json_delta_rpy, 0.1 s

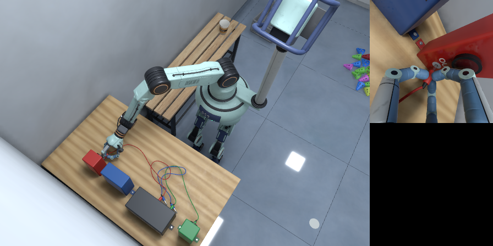R 633 -339 46, 81 -11 -58, 20 -87 45, 9, tips 0 -14 132, 8 5 130, -12 8 132. Base. Camera 861 333 1551, -39 -25 -89, -57 82 2

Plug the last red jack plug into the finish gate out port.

{"arm": {"position": {"x": 2.7, "y": 0.2, "z": 0.2}, "grip": 0.00}, "base": {"forward": -0.3, "left": 0.0, "turn_left": 0.0}}
